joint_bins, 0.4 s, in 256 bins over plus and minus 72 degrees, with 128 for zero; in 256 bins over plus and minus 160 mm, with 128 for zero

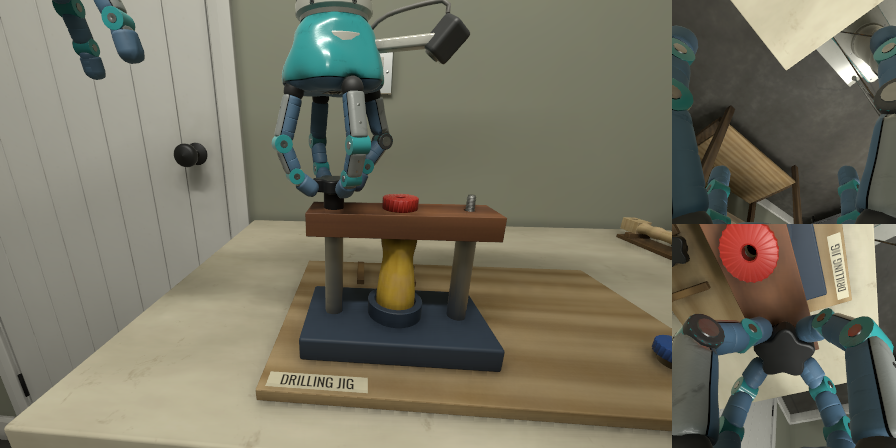R joints 133 23 -124 85 -33 58 126, 446 -18 171, 0 -1 -100, -33 94 -1, 30, tips 0 -20 122, 20 0 122, 0 23 122, -24 0 122. L joints 97 61 -62 107 -69 103 -19, 407 196 270, 0 0 -100, 0 -100 0, 126, tips 0 73 123, 73 0 123, 0 -73 123, -73 0 123. Torso joints 438. Base. Camera 170 -5 216, 95 -5 -30, -5 -100 0

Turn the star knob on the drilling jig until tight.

128 128 128 128 128 128 128 60 128 106 142 157 126 149 128 161 152 94 127 153 128 128 128 128 128 128 128 255 128 128 128 128 128 128 128 128 128 128 128 128 128 128 128 128
